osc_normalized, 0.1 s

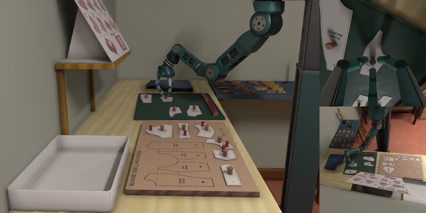R 579 -243 43, -1 0 -100, -99 -17 1, 27, tips 0 -21 153, 19 11 153, -19 11 152. Base. Camera 94 1479 455, 28 -92 -27, -96 -29 0

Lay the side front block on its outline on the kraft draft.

[0.001, 0.001, -0.021, 0.000, 0.000, 0.000, 0.76, 0.000, 0.013, 0.000, -0.012, -0.007, 0.000, 0.009, -0.005, 0.000, 0.000, 0.000, 0.000]
